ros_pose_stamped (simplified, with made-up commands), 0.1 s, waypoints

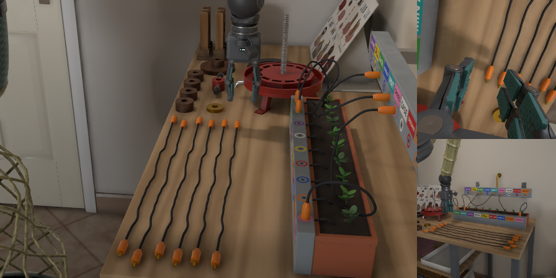R 741 15 109, 0 -1 -100, -97 23 0, 47. Base. Camera 494 -1295 642, 11 89 -45, 99 -12 0
pose: {position: {x: 0.7406, y: 0.0151, z: 0.1095}, orientation: {x: 0.619, y: -0.785, z: 0.002, w: 0.003}}
gripper: {position: 0.0469}
base: {forward: 0.0000, left: 0.0000, turn_left: 0.000}

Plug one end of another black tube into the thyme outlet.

pose: {position: {x: 0.7357, y: 0.0157, z: 0.0945}, orientation: {x: 0.621, y: -0.783, z: 0.003, w: 0.006}}
gripper: {position: 0.0299}
base: {forward: 0.0001, left: 0.0000, turn_left: 0.001}
